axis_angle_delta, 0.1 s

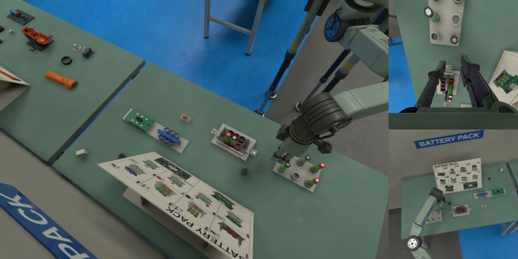R 817 -13 128, 0 -1 -100, 100 9 0, 33. Base. Camera 1145 -117 757, -37 -25 -90, -52 85 -3

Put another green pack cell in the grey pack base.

position: -0.1 5.5 -0.1; rotation: 0.00 0.00 1.00 6.8
base: 0.0 0.0 0.0
